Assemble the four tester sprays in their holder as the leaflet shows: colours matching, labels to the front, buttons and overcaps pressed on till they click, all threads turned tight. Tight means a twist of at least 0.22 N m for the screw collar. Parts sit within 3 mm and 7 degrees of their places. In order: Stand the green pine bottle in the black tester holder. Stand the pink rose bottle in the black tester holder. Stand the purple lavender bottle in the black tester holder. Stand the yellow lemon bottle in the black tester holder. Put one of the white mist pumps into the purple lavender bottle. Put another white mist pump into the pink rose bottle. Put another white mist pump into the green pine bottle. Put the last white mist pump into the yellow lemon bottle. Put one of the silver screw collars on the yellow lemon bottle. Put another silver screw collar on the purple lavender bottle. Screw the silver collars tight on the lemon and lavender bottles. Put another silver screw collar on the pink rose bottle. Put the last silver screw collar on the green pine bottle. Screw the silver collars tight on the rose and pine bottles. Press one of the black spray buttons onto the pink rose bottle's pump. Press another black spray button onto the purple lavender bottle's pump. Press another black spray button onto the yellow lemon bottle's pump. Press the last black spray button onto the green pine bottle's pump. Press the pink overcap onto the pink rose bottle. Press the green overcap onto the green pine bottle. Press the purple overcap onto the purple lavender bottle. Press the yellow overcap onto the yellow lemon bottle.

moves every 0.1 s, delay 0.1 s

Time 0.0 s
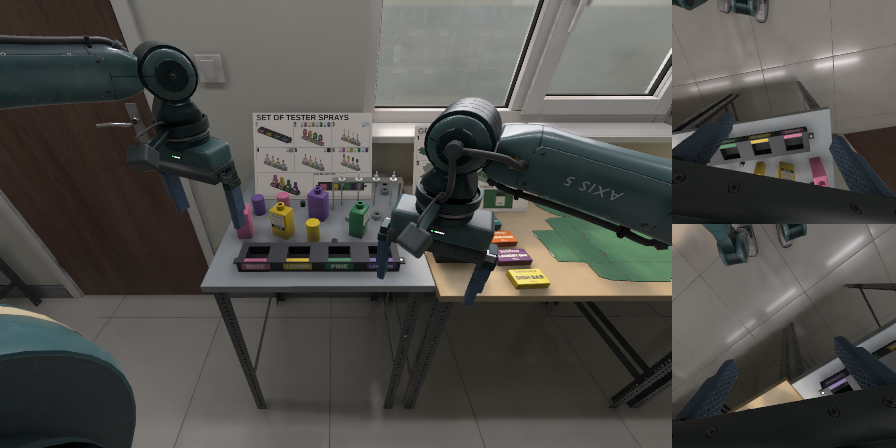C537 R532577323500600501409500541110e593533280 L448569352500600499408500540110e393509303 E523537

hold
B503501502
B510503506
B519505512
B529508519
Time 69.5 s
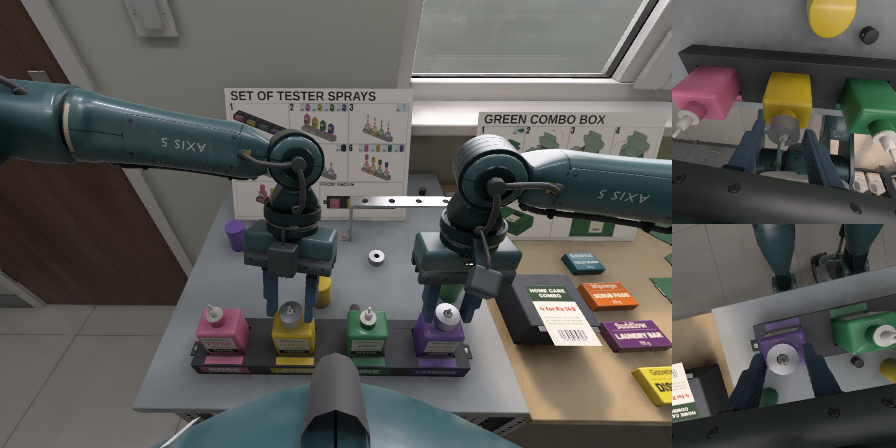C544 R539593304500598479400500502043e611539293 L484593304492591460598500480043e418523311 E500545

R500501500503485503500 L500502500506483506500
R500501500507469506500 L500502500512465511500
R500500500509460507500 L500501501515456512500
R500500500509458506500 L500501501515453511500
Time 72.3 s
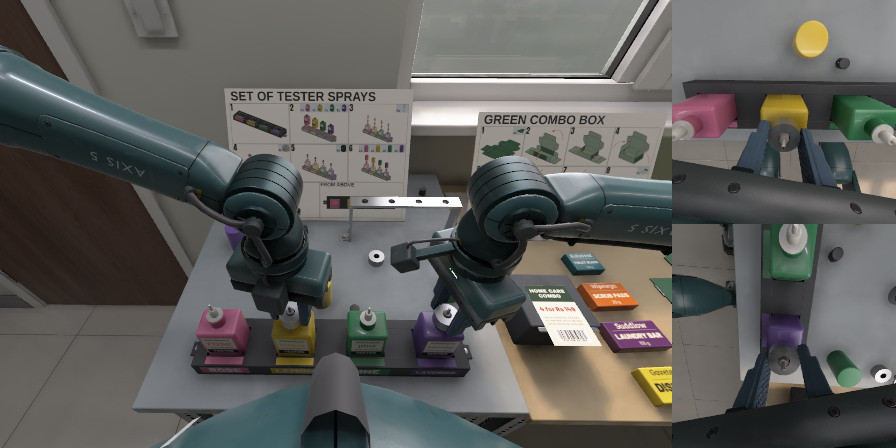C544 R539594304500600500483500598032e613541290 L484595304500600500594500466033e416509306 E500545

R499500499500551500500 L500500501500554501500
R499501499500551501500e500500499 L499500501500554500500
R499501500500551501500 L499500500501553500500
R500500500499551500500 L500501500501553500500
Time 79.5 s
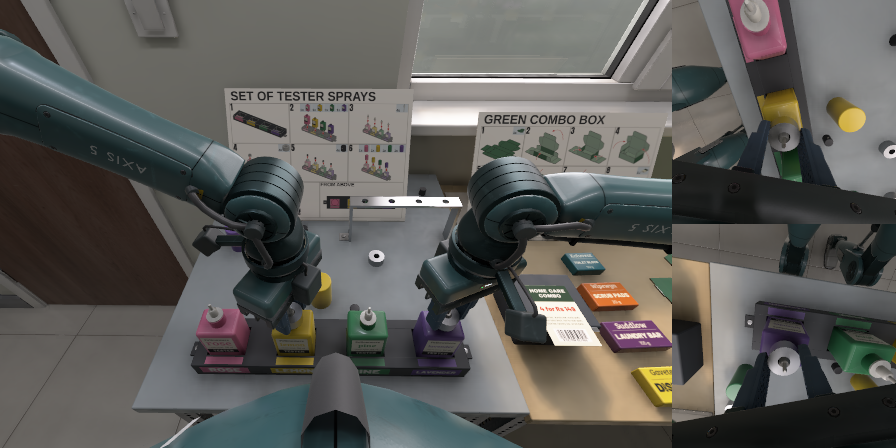C544 R539594305499600500403499475033e614540290 L484595305500600501546500589032e418505305 E500545

R500500500500552500500 L500500500500523500500e500501500
R500500499500551500500 L500500500500542501500
R500501500499551500500 L499500501500549501500
R500501500499552500500 L499500501500551500500
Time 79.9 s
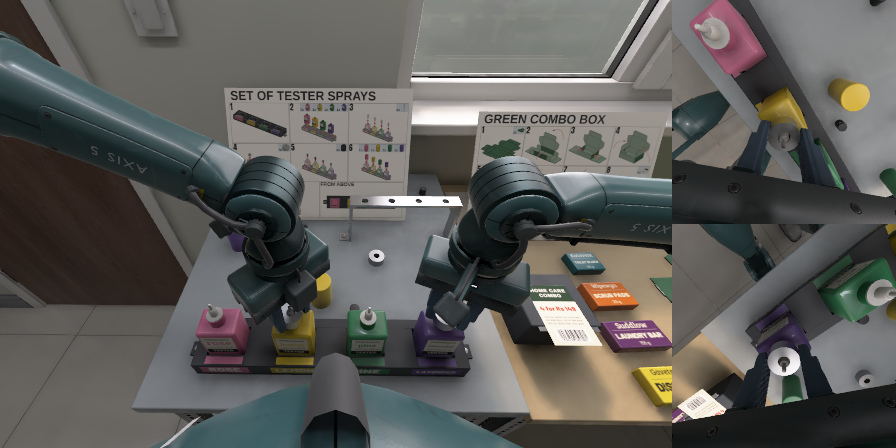C544 R539594304499600501414499552033e614540290 L484595304499600500579500561032e418505305 E500545

R499500500499552500500 L500500500500551500500e497507502
R499500499499553500500 L500500500500552501500
R500501499499553500500e500498500 L500500500500552501500
R500501499500551500500 L499500500500552500500e498504500
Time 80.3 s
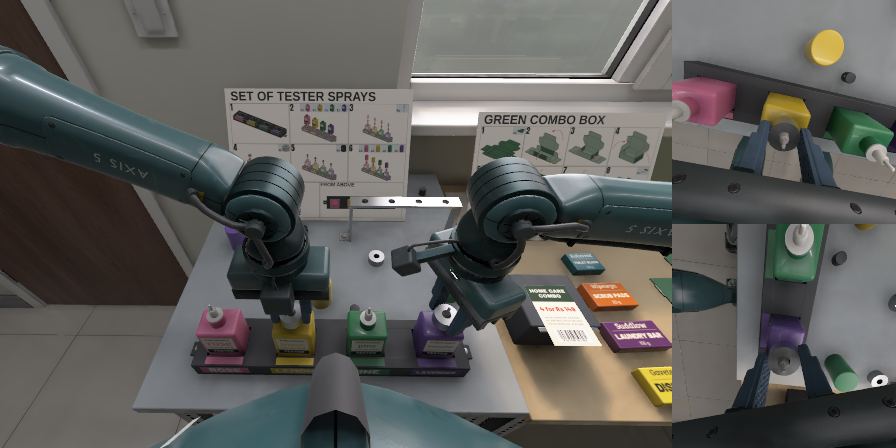C544 R539594305499600500468499595033e614542290 L484595305499600500600501497032e416509306 E500545

R500500500499552499500 L499500500500552500500
R500500500499551500500 L499501500500551501500
R500501500499552500500 L500501500500552501500
R500501499499552500500 L500500500500551501500e500502501
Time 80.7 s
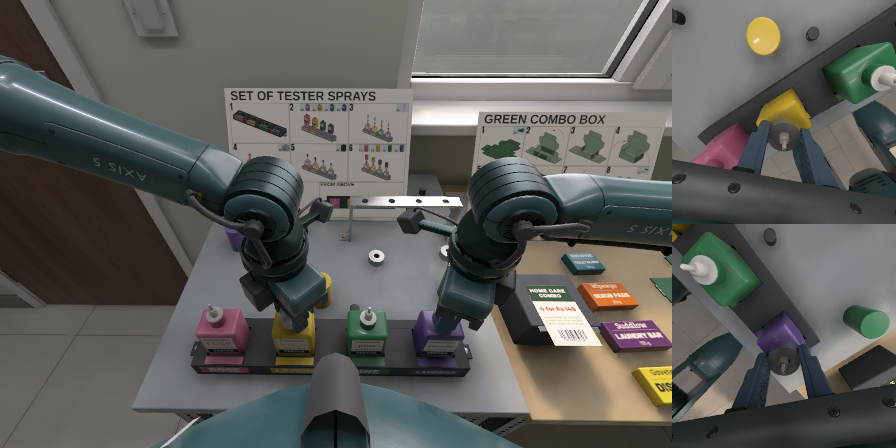C544 R539594305499600501553500585033e614541290 L484595304500600500560500420032e415512306 E500545

R500500499499552500500 L500500501500551500500
R499500499499552500500 L499500501500552500500
R499501500499552500500 L499500500501552500500
R499500500500552500500e500500501 L500500500501552500500e500503501
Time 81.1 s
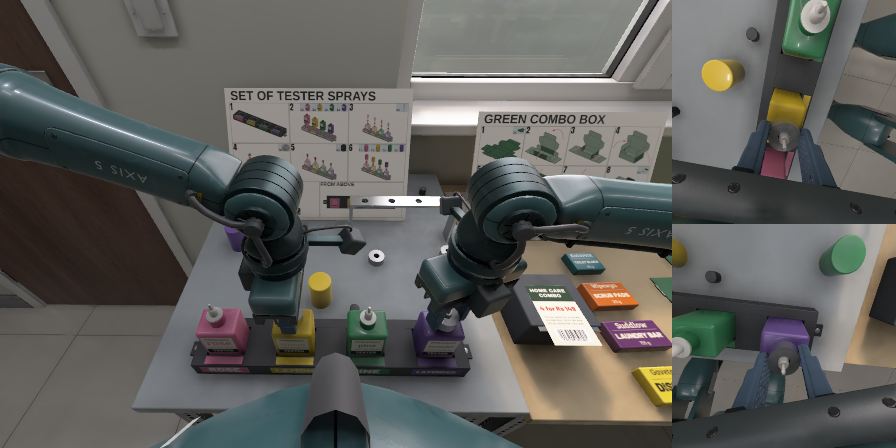C544 R539594304500600500598500521033e613543290 L484595305500600500486500401032e414514307 E500545

R500500500500552501500 L500500500500552501500
R500500501500552501500 L500501501500552501500
R499500501500552500500 L500501501500551500500e500501500
R499501500500551500500 L500500500500551500500
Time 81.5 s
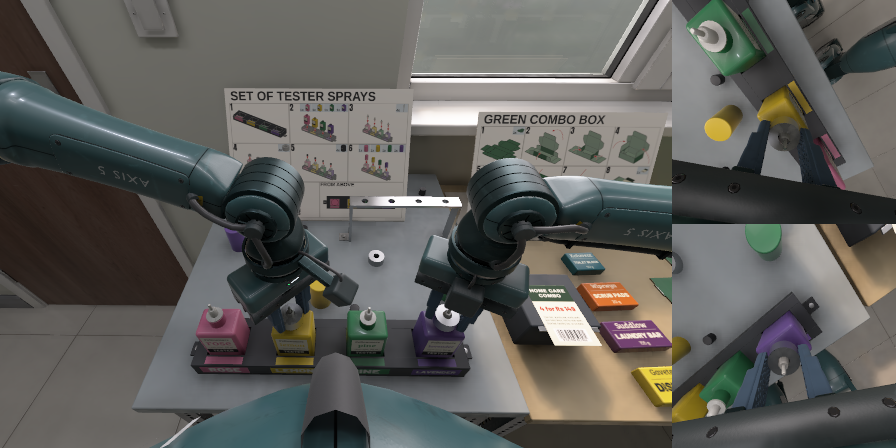C544 R539595304500600500583501445033e613544290 L484596305499600500419499441032e413516307 E500545

R500500500500551501500e502500498 L500500500501551500500
R500500500499549501500 L500500500500552500500
R500500500499531500500 L500500500500552500500
R499500500500511500500 L500501500500552500500
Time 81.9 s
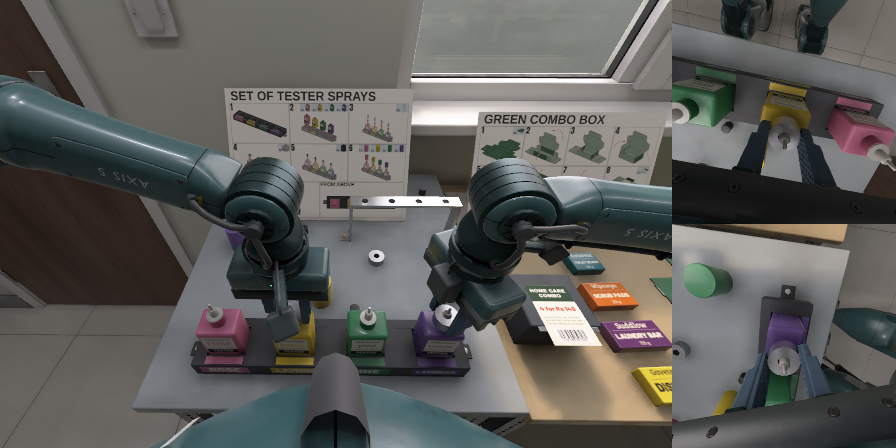C544 R539595304499600500526500403033e614544290 L484596305500600500401499515032e413517308 E500545

L500500500500551501500e500502501
R500500500 L500500500500552501500
L499501500500552501500e500500500
L499501500500548500500
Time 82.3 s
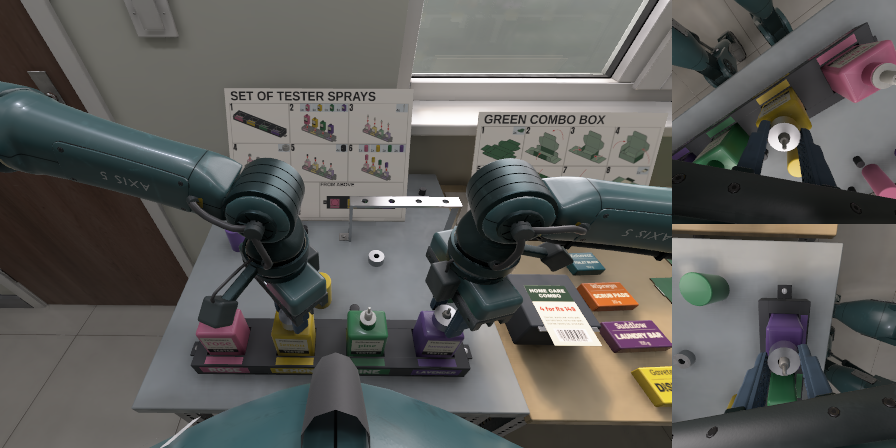C544 R539595304499600500522500403033e613544290 L484596305500600500441500581032e413519308 E500545

L499500500500530500500
hold
L500500500500501501500
hold
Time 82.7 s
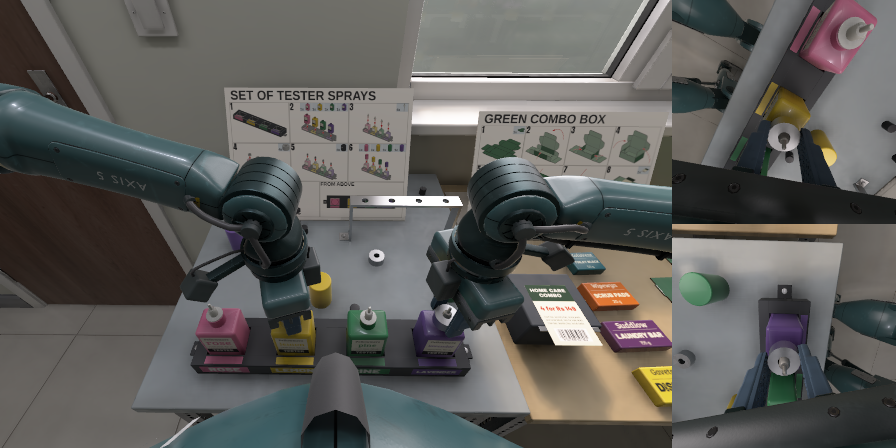C544 R539594304499600500522500403033e614544290 L484595305500600500473500596032e412519308 E500545

R500500500500500500510 L500500500500500501511
hold
L499500500500496500500
L500500500500478500500
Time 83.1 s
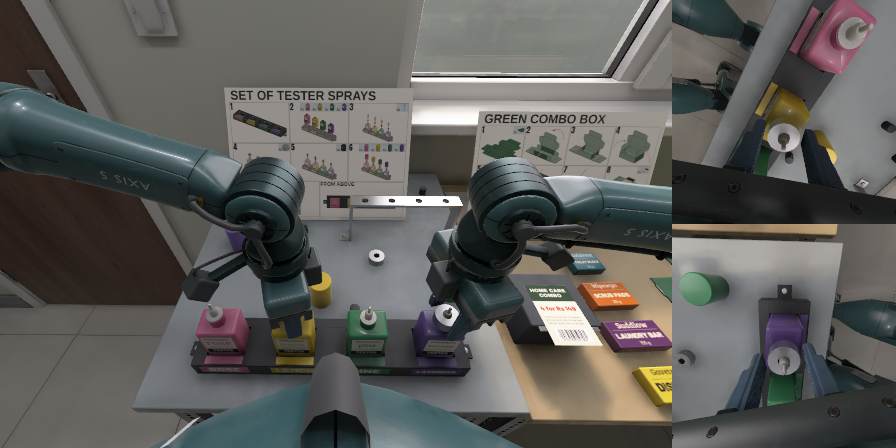C544 R539594304499600500522500403043e614544290 L484595305499600500473500596042e412519308 E500545

L500500500500459500500
L500500500500450500500e502495500
L500500500500448500500
L500500500501449500500
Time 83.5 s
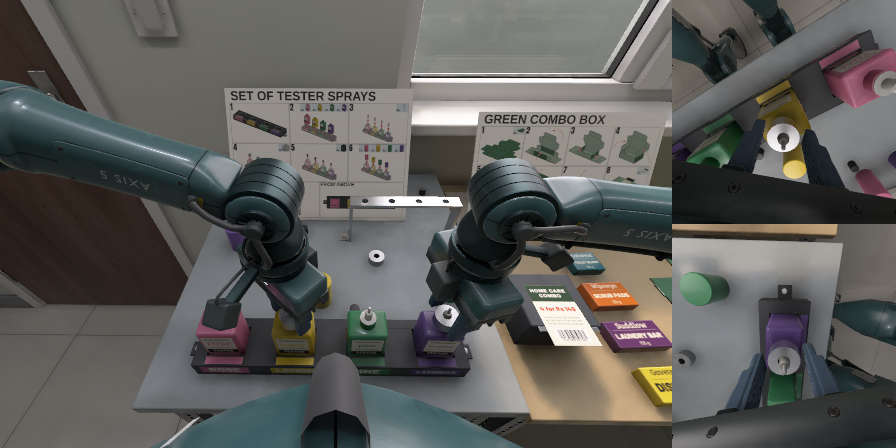C544 R539595304499600500522500403043e614545290 L484596305499600500422499563043e413519308 E500545

R500500500500496500500 L500500500501449499500
R500500500500477500500 L500500500500449499500e501496499
R500500500500458500500 L500500500500448499500
R500500500500451500500 L500500500500448500500
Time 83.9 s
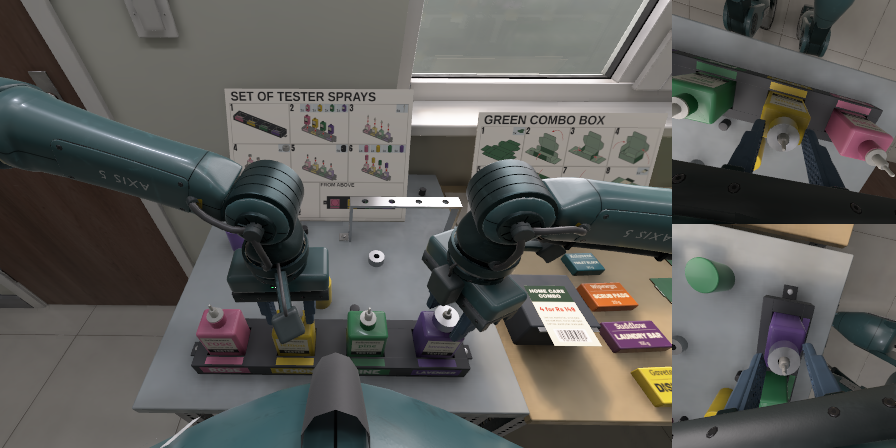C544 R539595304499600500545500411043e614544290 L484596305499600500401499489043e413518308 E500545

R500500500501449500500 L500500500500448500500e502495499
R500500500501448501500e499496500 L500500500500448500500
R500500500500449501500 L501500500500449499500
R500500500500448500500 L500500500500449499500
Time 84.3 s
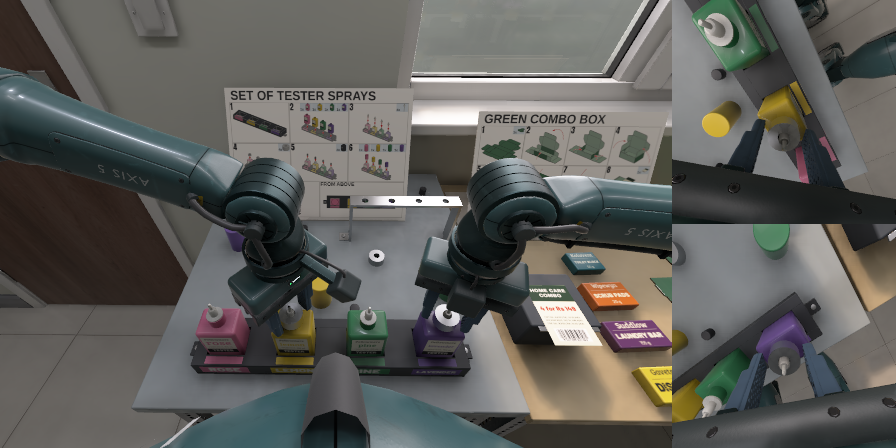C544 R539595304499600500595501469043e614543290 L484596305499600500438500421043e414515307 E500545

R500500500501448500500 L500500500500449500500
R500500500501449500500 L500500500500449500500e503493499
R500500500500448500500 L500500500500449500500
R500500500500448500500e501497500 L500500500500449500500
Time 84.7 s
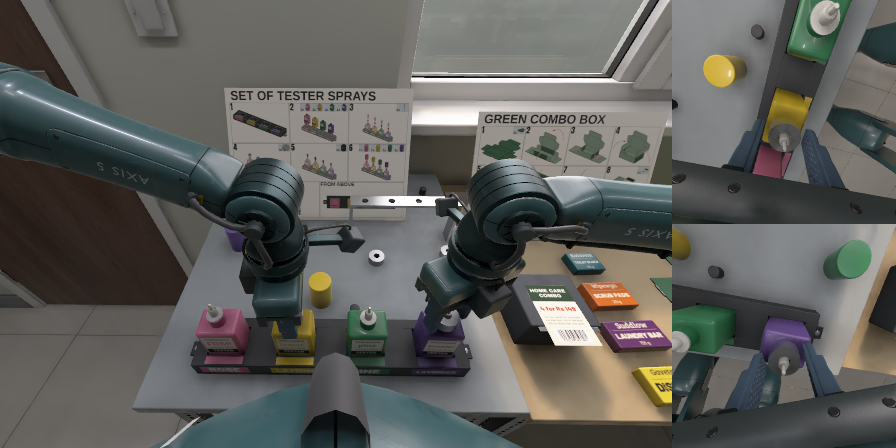C544 R539595304500600500589500546043e613543290 L484596305499600500512500401043e414514307 E500545

R500500501500448501500 L500500500500448500500
R500500500500449501500 L500500500501448500500
R500500500500449500500 L500500500501449500500
R500500500501448500500e500496501 L500500500500449499500e502494498
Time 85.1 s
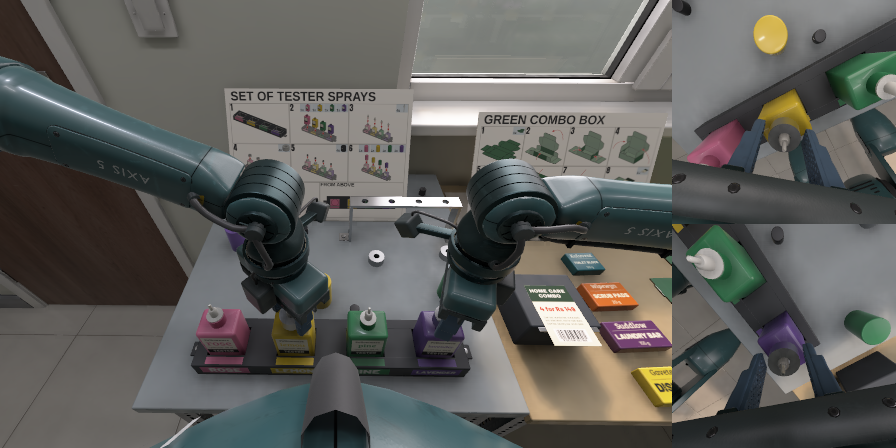C544 R539595304499600500529500596043e614542290 L484596305499600501580501439043e415512307 E500545

R500500500501448500500 L500500500500449499500
R500500499500448500500 L500499500500448500500
R500500500500449500500 L500500500500449500500
R500500500500449501500 L500500500500449500500e504492499
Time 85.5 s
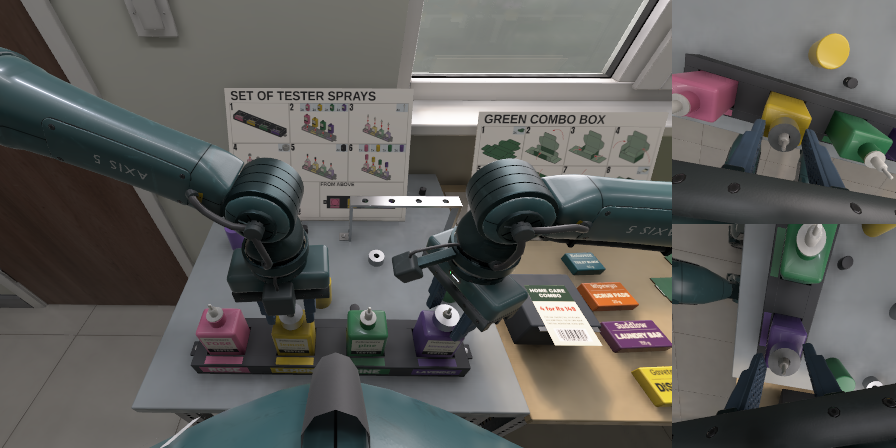C544 R539595304500600500452499588043e613541290 L484596305499600500599501514043e416509306 E500545

R500500500500448501500 L500500500500449500500
R500500500500448500500 L501500500500448500500
R500500500500448500500e499497501 L500500500500451500500
R500500500501448500500 L500500500500471500500
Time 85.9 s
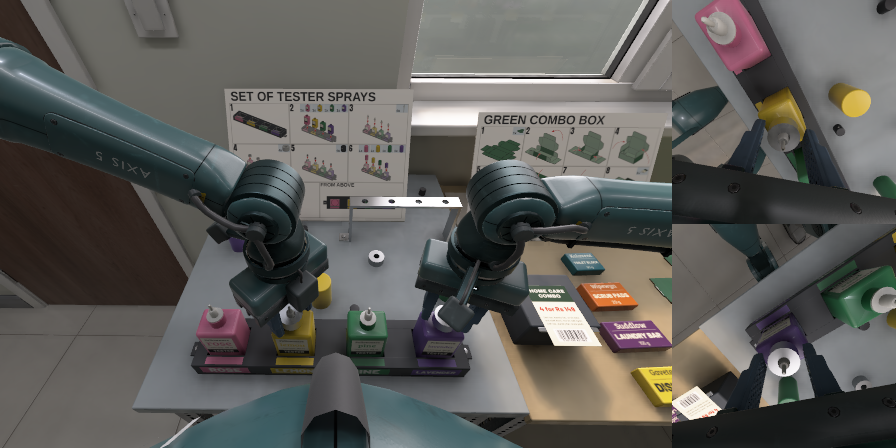C544 R539595304499600500404499528043e614541290 L484596305499600500561500579043e418507306 E500545

R500500500501448500500 L500500500500490500500
R500500500500448500500 L500500500
R500500500500448500500
R500500500500448500500e499496501
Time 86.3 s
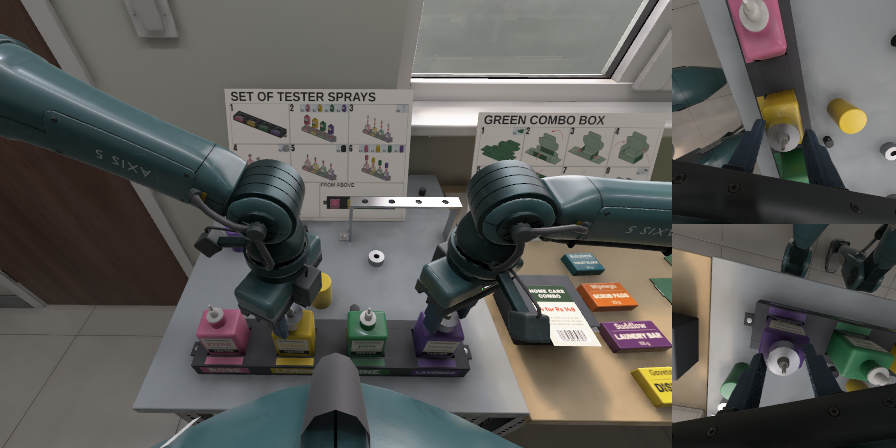C544 R539595304499600500413499450043e614541290 L484596305499600500546500589043e418506306 E500545

R500500500500452500500
R500500500500471500500
R500500500500490500500
hold
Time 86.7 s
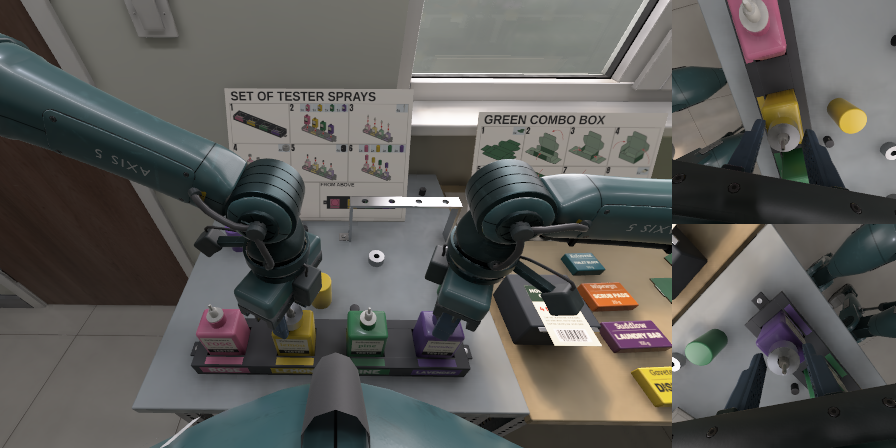C544 R539595304499600500453500412043e614540290 L484596305499600500546500589043e418506306 E500545

hold
R500500500500501500460 L500500500500500500460
R500500500500505500460 L500500500500500500460
R500500500500523500460 L500500500500500500460
R500500500500542500500
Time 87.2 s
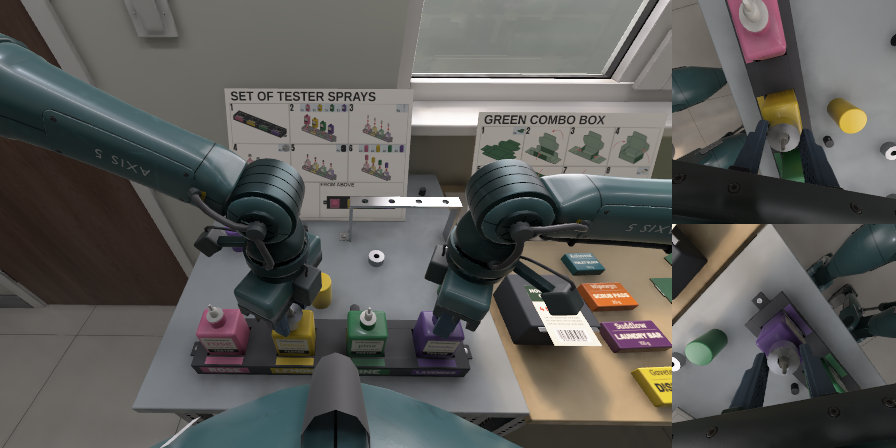C544 R539595304499600500450500413033e613540290 L484596305499600500546500589033e418506306 E500545

R500500500500550500500
R500500500500552500500e500498500
R500500500499551500500
R500500500499552500500 L500500500500505500500
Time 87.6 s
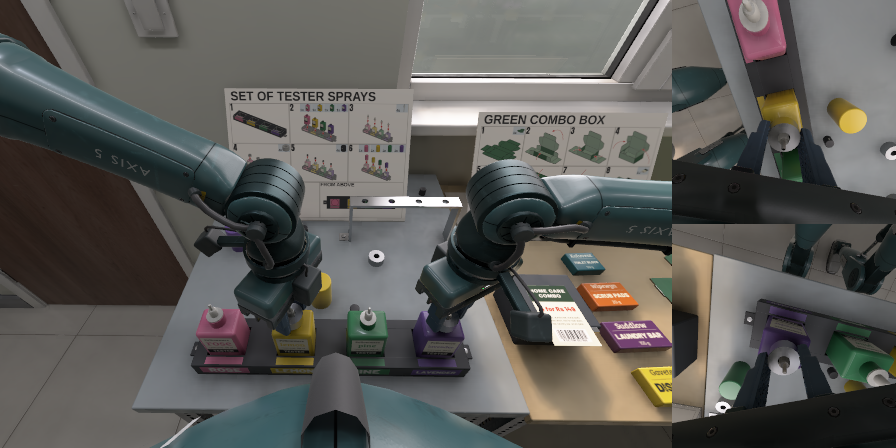C544 R539595305499600501406500466032e614540290 L484596305499600500546500589033e418506305 E500545

R500500499499551500500 L500500500500523500500e499501500
R500500499500552500500 L500500500500541500500
R500500499500552500500 L500500500500549500500
R500501500499552500500 L500500500500552500500e497506502
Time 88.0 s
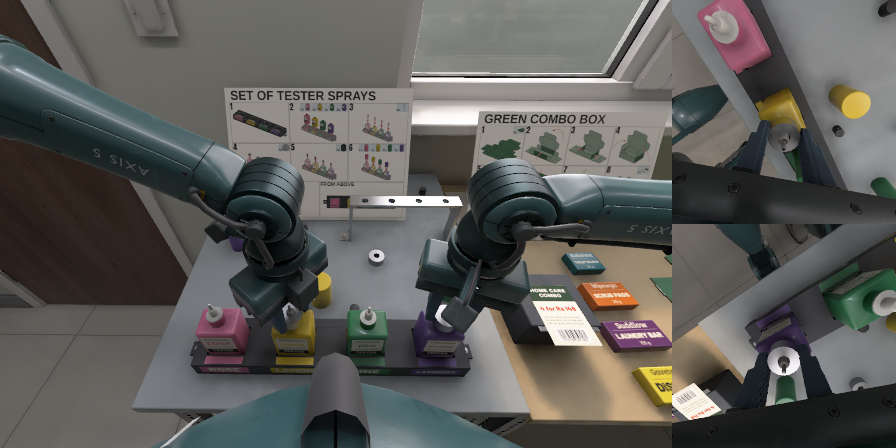C544 R539595305499600500406499533032e614541290 L484596305499600500566501575033e417507306 E500545

R499501500499551500500 L500501500500552500500
R499500500499552500500 L500501500500552500500
R500500500499552500500e500499500 L499500500500551500500
R500501500500552500500 L499500500500551501500e499502500
